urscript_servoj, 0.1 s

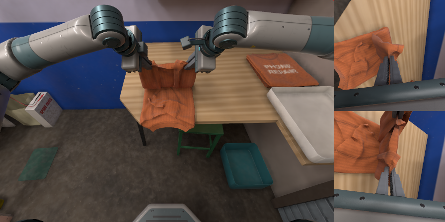R joints 98 38 -88 122 -118 75 -6, 652 -86 1010, 60 23 -77, 79 -1 62, 6. L joints 85 34 -72 121 59 -86 -13, 653 75 1010, 59 -23 -77, 79 -1 61, 5. Torso joints 627. Base. Head 0 50. Camera 133 0 1347, 64 0 -77, 0 -100 0
servoj([1.7074, 0.6577, -1.5382, 2.1220, -2.0595, 1.3148, -0.1027]) # right
rq_move(243) # right
servoj([1.4902, 0.6018, -1.2598, 2.1070, 1.0278, -1.5085, -0.2190]) # left
rq_move(245) # left
set_torso([0.627])
set_base([0.000, 0.000, 0.0000])
set_head([0.0000, 0.8726])

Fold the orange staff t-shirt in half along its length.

servoj([1.7058, 0.6586, -1.5391, 2.1276, -2.0646, 1.3158, -0.0980]) # right
rq_move(245) # right
servoj([1.4883, 0.6027, -1.2608, 2.1127, 1.0233, -1.5092, -0.2151]) # left
rq_move(255) # left
set_base([0.000, 0.000, -0.0001])
